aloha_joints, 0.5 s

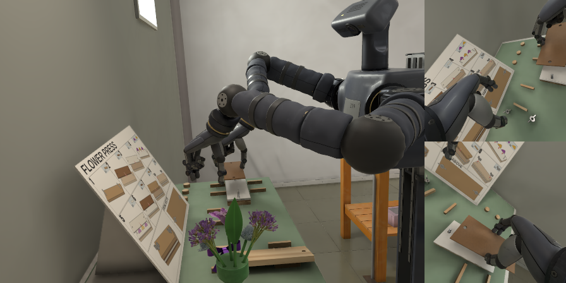R joints 117 24 -116 121 65 -69 102, 485 -43 100, 0 -1 -100, 100 3 0, 52, tips 15 14 124, 23 80 126, 6 82 125, -10 42 58, -22 41 52. L joints 88 58 -77 108 83 -66 16, 549 205 149, 0 0 -100, -82 57 0, 69, tips 15 -5 124, 24 -89 125, 6 -89 126, -10 -40 66, -22 -39 59. Torso joints 641. Base. Camera 486 1042 423, 5 -98 -21, -100 -3 -8
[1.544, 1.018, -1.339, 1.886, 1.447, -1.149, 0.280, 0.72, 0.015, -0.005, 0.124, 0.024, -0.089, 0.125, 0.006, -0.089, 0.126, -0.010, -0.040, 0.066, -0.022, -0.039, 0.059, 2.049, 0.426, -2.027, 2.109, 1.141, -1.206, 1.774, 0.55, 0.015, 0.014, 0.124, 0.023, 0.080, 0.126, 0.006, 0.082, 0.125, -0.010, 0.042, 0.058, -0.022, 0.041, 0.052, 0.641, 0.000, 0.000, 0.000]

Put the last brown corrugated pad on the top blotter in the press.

[1.544, 1.019, -1.339, 1.886, 1.447, -1.149, 0.280, 0.72, 0.015, -0.004, 0.124, 0.024, -0.089, 0.125, 0.006, -0.089, 0.126, -0.010, -0.040, 0.066, -0.022, -0.039, 0.060, 1.993, 0.332, -2.021, 2.096, 1.094, -1.240, 1.875, 0.39, 0.016, 0.020, 0.124, 0.023, 0.078, 0.125, 0.006, 0.078, 0.125, -0.011, 0.042, 0.058, -0.022, 0.041, 0.052, 0.641, 0.000, 0.000, 0.000]
